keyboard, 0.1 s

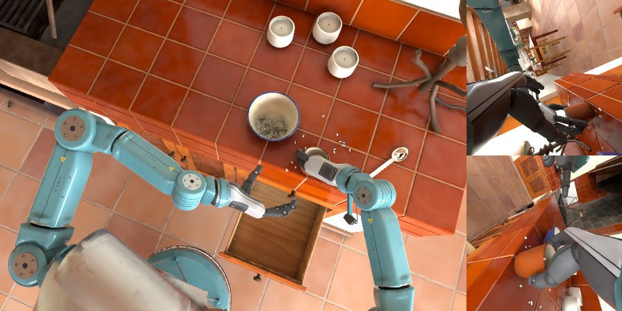R 216 923 226, 8 90 42, -90 -11 41, 64, tips 15 10 125, 21 92 128, 4 86 126. L 95 844 146, 70 44 56, -63 2 78, 96, tips 15 12 123, 21 -106 124, 4 -106 125. Camera 1857, -1 97 26, 100 1 0

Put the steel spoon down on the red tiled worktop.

R> x15 L> d1 f1 x1
